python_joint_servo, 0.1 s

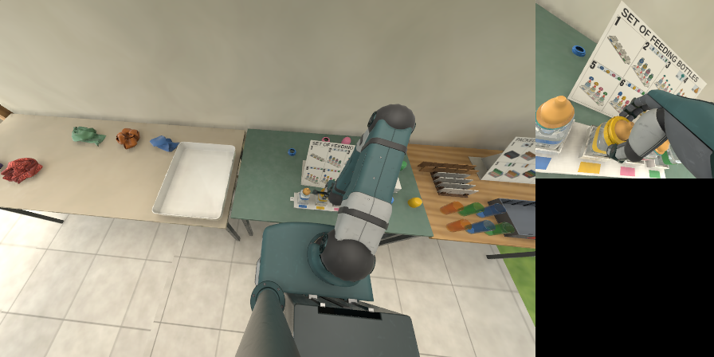R joints 19 65 131 -51 4, 418 -104 136, -1 5 -100, 92 -38 -2, 51, tips 14 14 124, 24 80 125, 7 79 126. Torso joints 924. Base. Camera 4 179 1037, 46 4 -88, 9 -100 0
arm.servo_j([0.331, 1.133, 2.285, -0.899, 0.073])
arm.gripper.move(0.051)
arm.move_thumb(0.014, 0.014, 0.124)
arm.move_index(0.024, 0.080, 0.125)
arm.move_middle(0.007, 0.079, 0.126)
torso.move(0.924)
base.move(0.000, 0.000, 0.000)

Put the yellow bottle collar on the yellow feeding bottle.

arm.servo_j([0.363, 1.148, 2.290, -0.899, 0.457])
arm.gripper.move(0.036)
arm.move_thumb(0.015, 0.019, 0.124)
arm.move_index(0.023, 0.078, 0.125)
arm.move_middle(0.007, 0.077, 0.125)
